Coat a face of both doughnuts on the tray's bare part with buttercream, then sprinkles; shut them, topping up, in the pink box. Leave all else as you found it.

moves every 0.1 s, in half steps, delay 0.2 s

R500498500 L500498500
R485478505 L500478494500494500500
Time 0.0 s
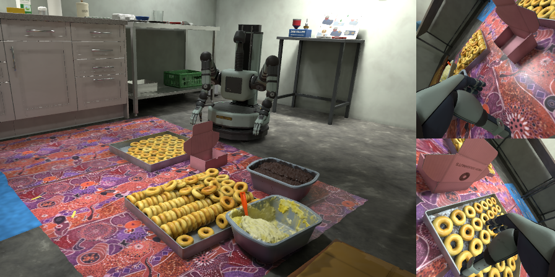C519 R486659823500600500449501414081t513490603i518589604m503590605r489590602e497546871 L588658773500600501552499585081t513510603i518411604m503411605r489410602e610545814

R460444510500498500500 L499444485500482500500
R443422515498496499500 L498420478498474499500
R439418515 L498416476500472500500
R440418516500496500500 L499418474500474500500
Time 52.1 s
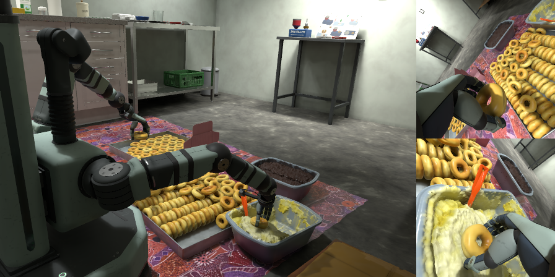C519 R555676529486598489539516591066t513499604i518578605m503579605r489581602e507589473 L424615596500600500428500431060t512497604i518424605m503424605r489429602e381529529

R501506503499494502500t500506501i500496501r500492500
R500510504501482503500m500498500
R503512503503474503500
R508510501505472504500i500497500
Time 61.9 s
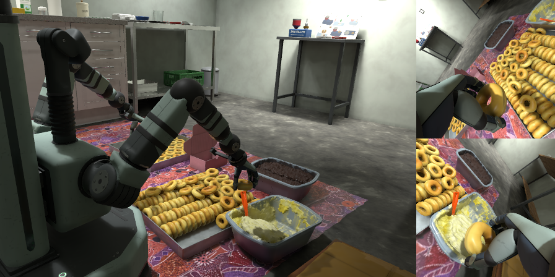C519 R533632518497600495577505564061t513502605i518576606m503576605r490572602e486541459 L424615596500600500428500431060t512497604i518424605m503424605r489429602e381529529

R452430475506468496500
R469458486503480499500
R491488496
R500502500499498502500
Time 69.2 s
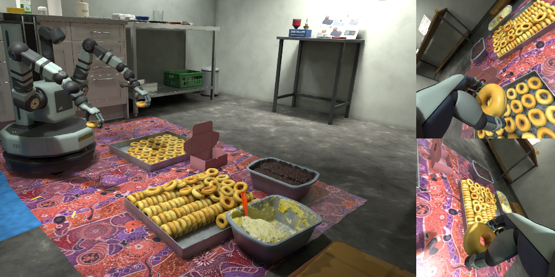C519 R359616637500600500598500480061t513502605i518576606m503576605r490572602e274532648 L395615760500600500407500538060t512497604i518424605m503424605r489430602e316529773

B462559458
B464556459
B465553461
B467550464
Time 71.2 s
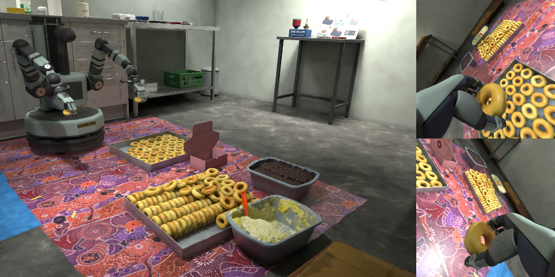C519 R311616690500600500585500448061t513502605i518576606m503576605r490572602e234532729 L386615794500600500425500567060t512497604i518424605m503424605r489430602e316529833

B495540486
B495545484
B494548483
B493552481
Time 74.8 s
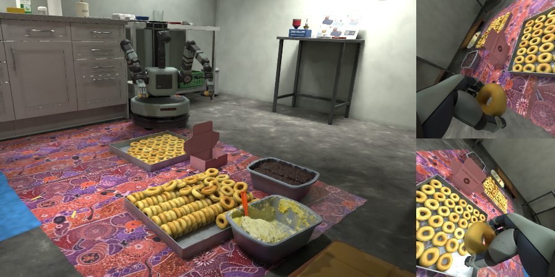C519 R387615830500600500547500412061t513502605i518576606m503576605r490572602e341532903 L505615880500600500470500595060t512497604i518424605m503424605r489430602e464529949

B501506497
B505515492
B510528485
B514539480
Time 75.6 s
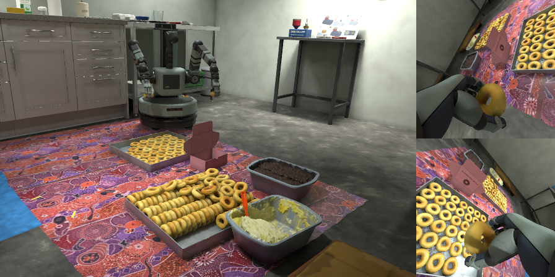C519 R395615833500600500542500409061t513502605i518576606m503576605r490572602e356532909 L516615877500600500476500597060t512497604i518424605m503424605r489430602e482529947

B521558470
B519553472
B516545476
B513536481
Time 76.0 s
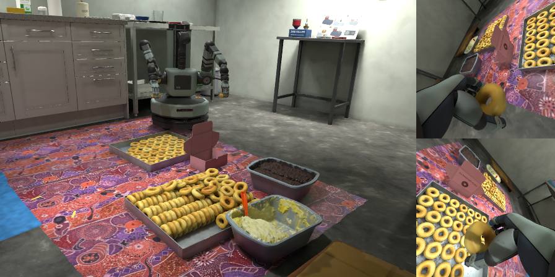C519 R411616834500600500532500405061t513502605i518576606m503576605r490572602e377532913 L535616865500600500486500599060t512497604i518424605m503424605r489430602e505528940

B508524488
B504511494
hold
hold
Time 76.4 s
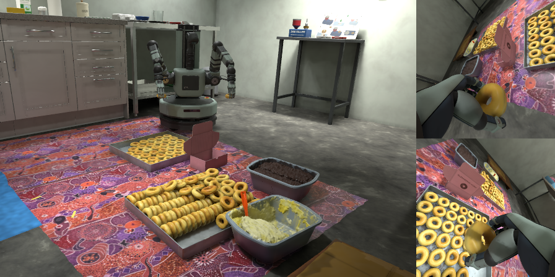C519 R419615835500600500527500404061t513502605i518576606m503576605r490572602e390532915 L545615859500600500491500600060t512497604i518424605m503424605r489430602e520528935

hold
hold
hold
hold
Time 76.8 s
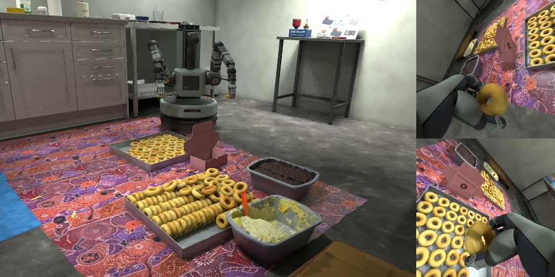C519 R420615835500600500526500404061t513502605i518576606m503576605r490572602e391532915 L546615858500600500492500600060t512497604i518424605m503424605r489430602e521528934

hold
B502503499
B506507498
B510511497
B513515496
B515519494
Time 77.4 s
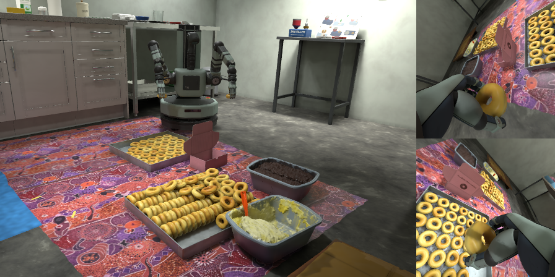C519 R421615834500600500526500403061t513502605i518576606m503576605r490572602e392532915 L547615857500600500492500600060t512497604i518424605m503424605r489430602e522529933

B518522493
B522526492
B526530491
B528533490
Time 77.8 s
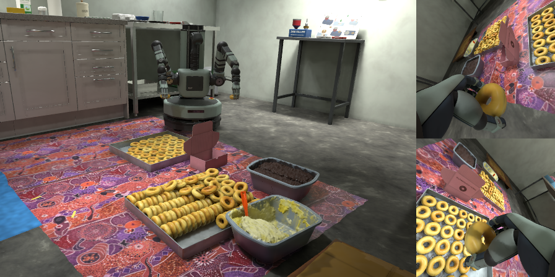C519 R426615830500600500525500403061t513502605i518576606m503576605r490572602e400532911 L553615852500600500493500600060t512497604i518424605m503424605r489430602e530529927

B530536489
B533539488
B536542487
B538545486
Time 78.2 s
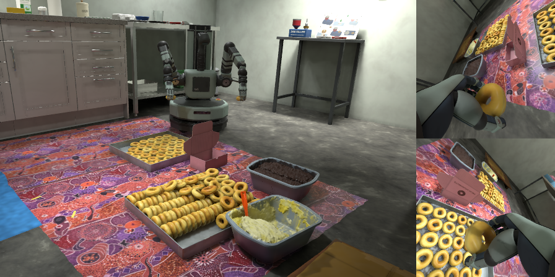C519 R439615821500600500522500402061t513502605i518576606m503576605r490572602e414532903 L566615839500600500496500600060t512497604i518424605m503424605r489430602e545529916

B540547486
B542550485
B544552484
B546553484
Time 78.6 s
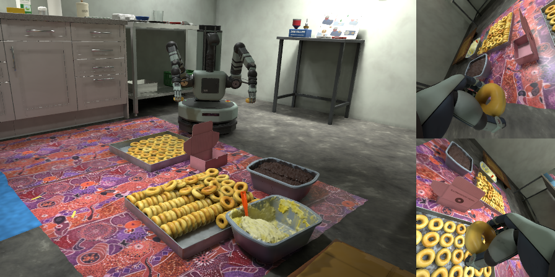C519 R454615810500600500518500402061t513502605i518576606m503576605r490572602e432532893 L582615822500600500501500600060t512497604i518424605m503424605r489430602e564529900

B547554484
B548556483
B548557482
B549558483
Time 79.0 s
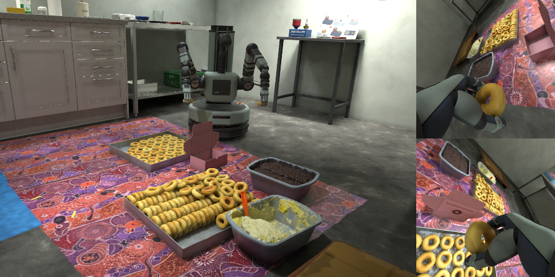C519 R470615797500600500514500401061t513502605i518576606m503576605r490572602e454532879 L598615804500600500505500600060t512497604i518424605m503424605r489430602e586529880

B550558483
B550558482
B550558482
B549557482
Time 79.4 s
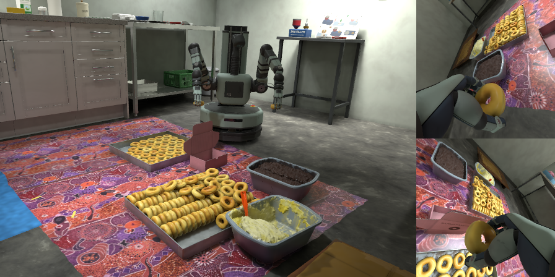C519 R491615778500600500508500400061t513502605i518576606m503576605r490572602e477532863 L619615778500600500510500599060t512497604i518424605m503424605r489430602e608529857

B548556483
B548556483
B547555484
B545553484
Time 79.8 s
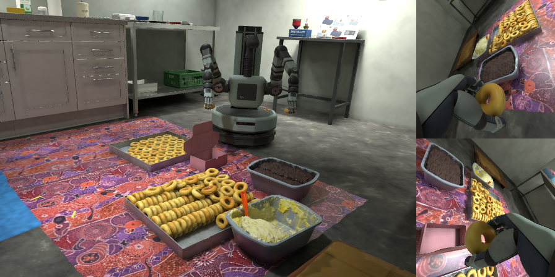C519 R508615760500600500503500400061t513502605i518576606m503576605r490572602e499532845 L636615753500600500516500599060t512497604i518424605m503424605r489430602e630529833

B543551484
B542549485
B541547486
B539544486
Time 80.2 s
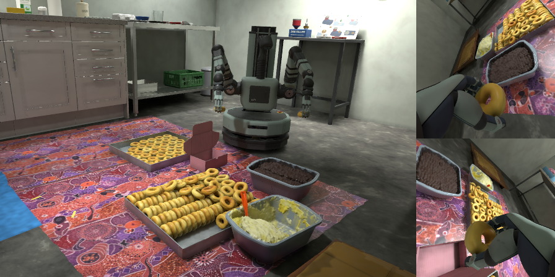C519 R523615742500600500498500400061t513502605i518576606m503576605r490572602e519532828 L651615729500600500520500598060t512497604i518424605m503424605r489430602e649529809

B536541487
B533539488
B531536489
B528533490
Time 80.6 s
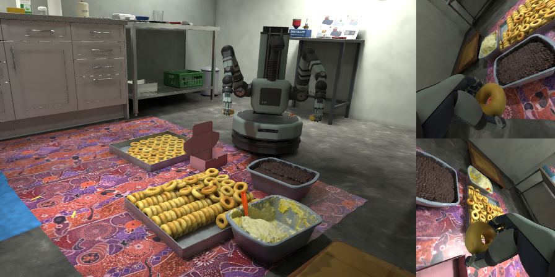C519 R536616727500600500494500400061t513502605i518576606m503576605r490572602e534532813 L663615708500600500524500597060t512497604i518424605m503424605r489430602e664529788

B525529491
B522526492
B519522494
B515519495
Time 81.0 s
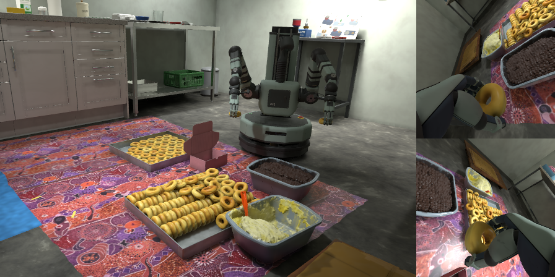C519 R544616715500600500491500400061t513502605i518576606m503576605r490572602e546532801 L671615692500600500527500596060t512497604i518424605m503424605r489430602e674529773

B512515496
B509511497
B506506498
hold
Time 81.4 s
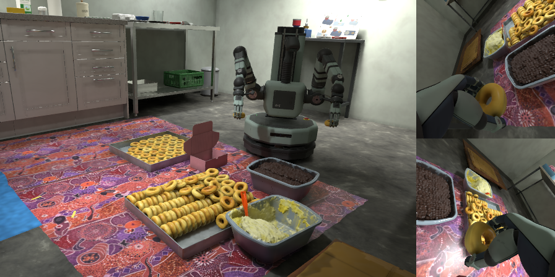C519 R549616708500600500489500401061t513502605i518576606m503576605r490572602e552532794 L675615684500600500529500596060t512497604i518424605m503424605r489430602e680529764

hold
hold
hold
R515518493489488494500
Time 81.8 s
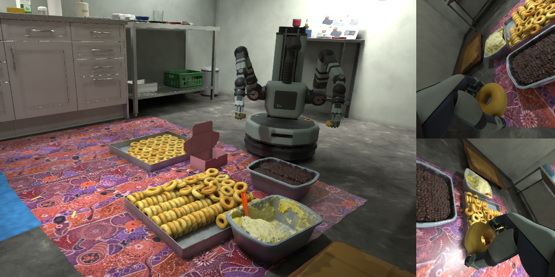C519 R550616707500600500489500401061t513502605i518576606m503576605r490572602e553532793 L676615682500600500529500596060t512497604i518424605m503424605r489430602e681529762

R529534485481478488500
R534544483475472486500
R536542484475472488500
R536544484475472486500
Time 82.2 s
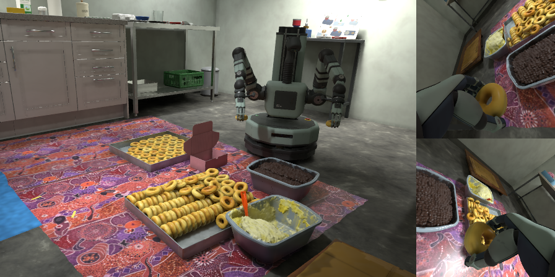C519 R554619705504600494496494400061t513502605i518576606m503576605r490572602e549534792 L676615682500600500529500596060t512497604i518424605m503424605r489430602e681529762

R537544482475472486500
R538546480477474487500
R541548477479478488500
R547556473485486490500
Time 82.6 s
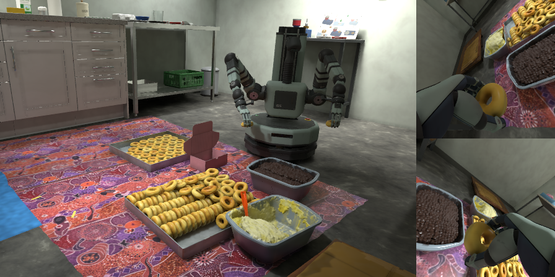C519 R562628701517596478515475404061t513502605i518576606m503576605r490572602e536544788 L676615682500600500529500596060t512497604i518424605m503424605r489430602e681529762

R555564467490492492500
R564568462495500496500
R564568460501506498500
R561564463506512500500
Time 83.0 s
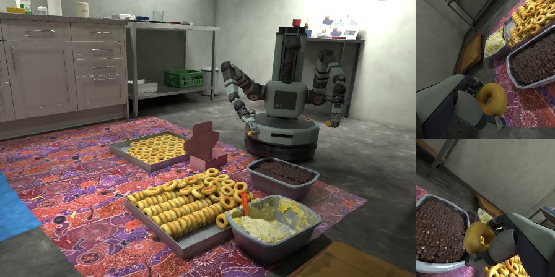C519 R573639695527591469524463410061t513502605i518576606m503576605r490572602e532557777 L676615682500600500529500596060t512497604i518424605m503424605r489430602e681529762

R554558465511518504500
R546550468517524506500
R541544471520528510500
R538540474522530510500
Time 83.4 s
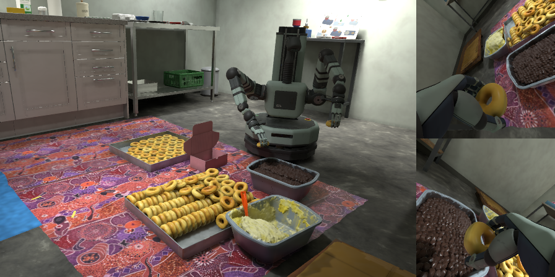C519 R585653687524593471517467407061t513502605i518576606m503576605r490572602e542563760 L676615682500600500529500596060t512497604i518424605m503424605r489430602e681529762

R536538473522530510500
R536538473522532510500
R535538475521532512500
R533540474521530512500
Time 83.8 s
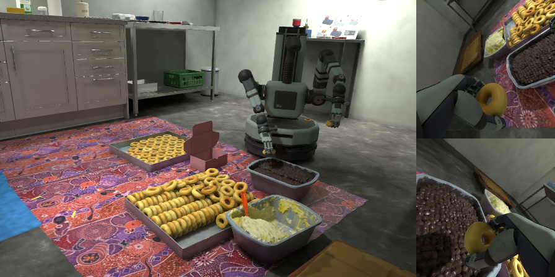C519 R594662681512598483498483401061t513502605i518576606m503576605r490572602e560565749 L676615682500600500529500596060t512497604i518424605m503424605r489430602e681529762

R530546477520526510500
R523560485512518507500
R511568493507510505500
R503560499
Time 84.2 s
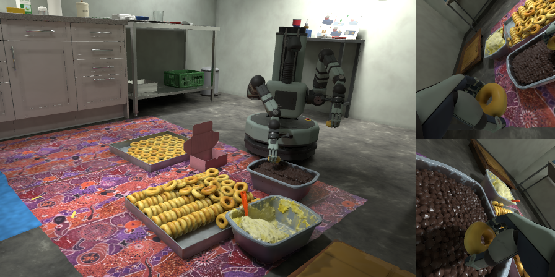C519 R601671677502600497478498403061t513502605i518576606m503576605r490572602e578573741 L676615682500600500529500596060t512497604i518424605m503424605r489430602e681528762

R500542500t500502500
R498522499t500500499i500501500m500501500r500503500
Rt500496500i500505500m500505500r500508500
Rt500493500i500507500m500508500r500511500
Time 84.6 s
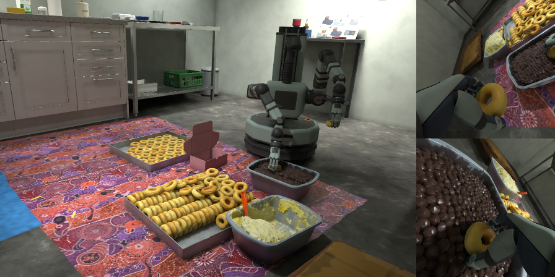C519 R602683676500600500473500404061t513502605i518576606m503576605r490572602e583583738 L676615682500600500529500596060t512497604i518424605m503424605r489430602e681528762

Rt500494500i500507500r500509500
hold
Ri500501500
hold
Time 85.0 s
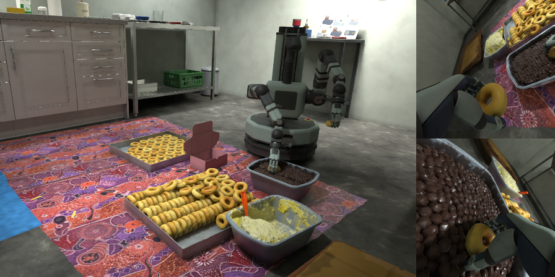C519 R602684676500600500474500404074t513496605i518583606m503583605r489582603e583584738 L676615682500600500529500596060t512497604i518424605m503424605r489430602e681528762

hold
hold
hold
R500498500
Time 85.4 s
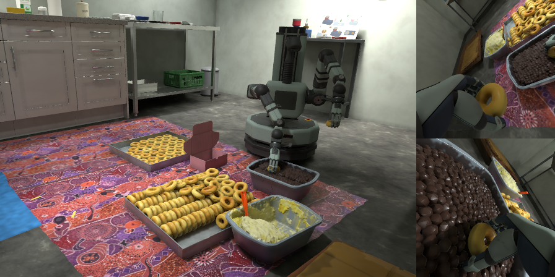C519 R602684676500600500474500404076t513495605i518584606m503584605r489584603e583584738 L676615682500600500529500596060t512497604i518424605m503424605r489430602e681529762

hold
R500498500
hold
hold
